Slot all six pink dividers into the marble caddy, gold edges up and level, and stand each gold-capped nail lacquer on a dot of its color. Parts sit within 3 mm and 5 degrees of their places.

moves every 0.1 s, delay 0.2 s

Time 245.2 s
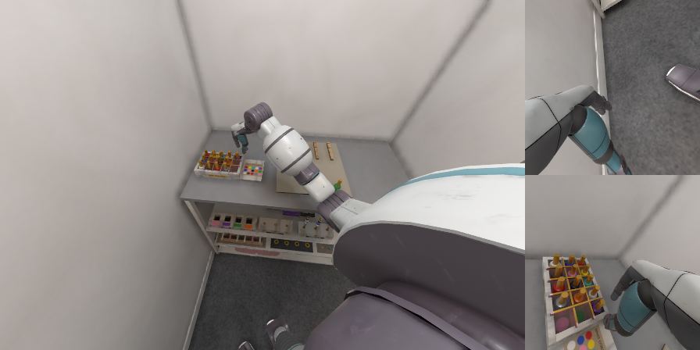C548 R477636420497600502444496583018t521532653i523585655m509555588e569632327 L414814194503584447536449422119t522514652i530370654m506370654e452653163 E468549

R552495481499506499500m500500503
R552497482499506499500e537503476
R553498481499507499500m500500502
R553499481499507499500
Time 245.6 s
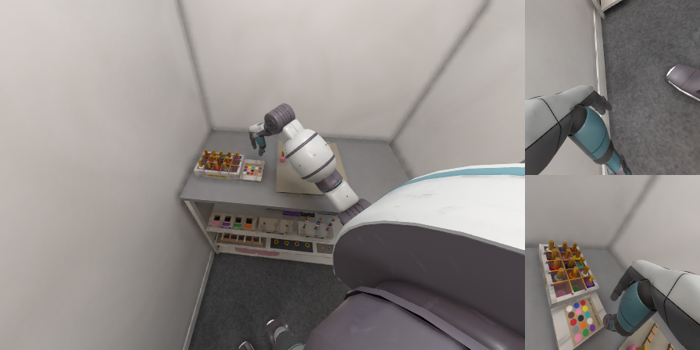C548 R499634412497600502452496587018t521531653i523585655m509555592e585633317 L413814194503584447536449422119t522514652i530370654m506370654e452653164 E468549

R553500481499507499500
R553501481499506499500
R553502481499506499500
R553502481498507499500
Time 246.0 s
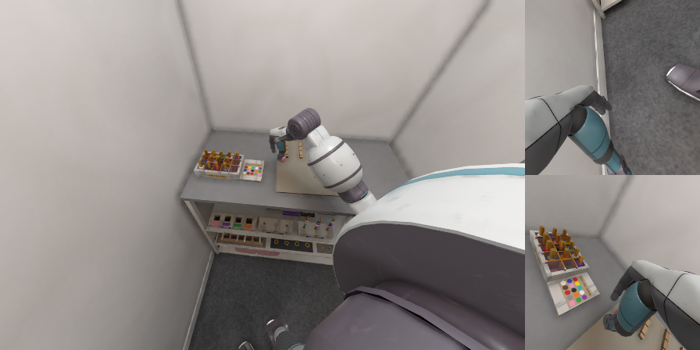C548 R521633404498600502460497592018t521531653i523585655m509555593e601633305 L413814194503584447536449422119t522514652i530370654m506370654e452653164 E468549

R553502481499507499500e526499465
R553503481499506499500e524500462
R553505481499506499500
R553504482499507499500
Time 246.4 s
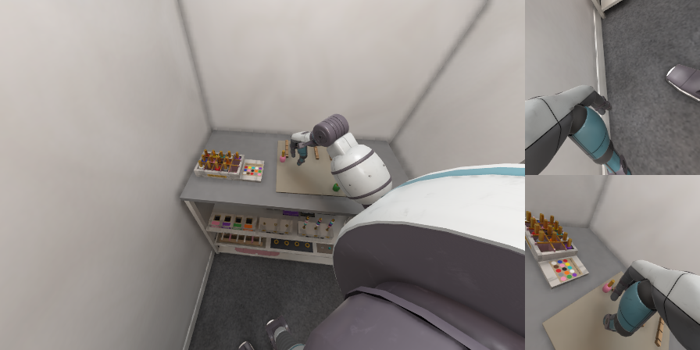C548 R543634395498600501469498595018t521531653i523585655m509555593e613633288 L414814194503584446536449422119t522514652i530370654m506370654e452653163 E468549

R553505481499507499500
R553507481499507499500
R552508481499507499500
R550510482499506499500
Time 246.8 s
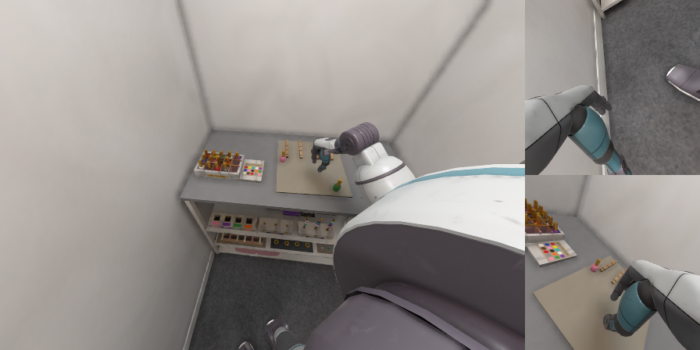C548 R566636387499600501479499598018t521531653i523585655m509555593e620632271 L414814194503584447536449422119t522514652i530370654m506370654e452653163 E468549

R547512484499506499500
R536514487500505499500
R524514492500503499500
R511510496
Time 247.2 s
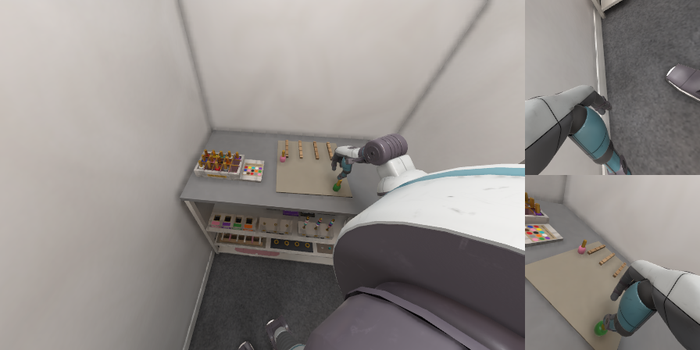C548 R585641380499600500487500599018t521531653i523585655m509555593e623632256 L413814194503584447536449422119t522514652i530370654m506370654e452653163 E468549

hold
hold
hold
R500509500t500501500i500499500
